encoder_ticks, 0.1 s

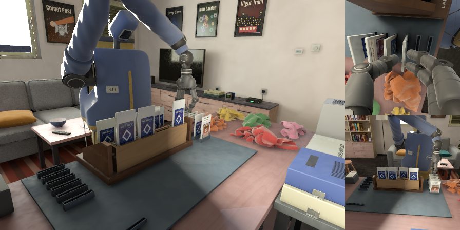R joints 135 -11 -96 117 -56 26 22, 382 313 161, 10 5 -99, -91 -41 -11, 15, tips 0 -20 177, 15 18 178, -15 18 178. Torso joints 469. Base. Camera 1341 -220 436, -87 40 -28, 41 91 4
3590,1919,961,3382,1408,2343,2293,15,0,-20,177,15,18,178,-15,18,178,469,0,0,2048

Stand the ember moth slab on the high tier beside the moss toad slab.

3582,1910,946,3389,1420,2323,2300,6,0,-15,177,15,15,178,-15,14,178,471,0,0,2048
